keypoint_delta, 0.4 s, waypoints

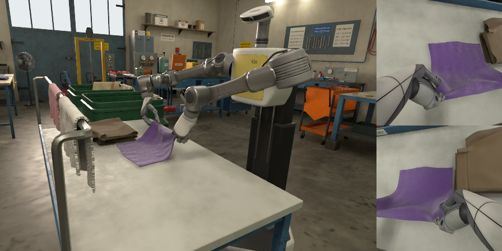R -142 333 1256, 76 61 -24, -65 70 -29, 0, tips 19 53 131, 20 64 136, 4 57 133, -11 55 131. L -12 332 1053, 10 61 79, 54 -70 47, 0, tips 18 -47 133, 25 -61 135, 5 -55 135, -11 -53 131. Base. Camera 1236, 1 26 96, 100 -4 0

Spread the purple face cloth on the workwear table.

R529525518504493504505494504t503525485i502477490m501493496 L528525518507493504508494505t504469482i497518492m501510494
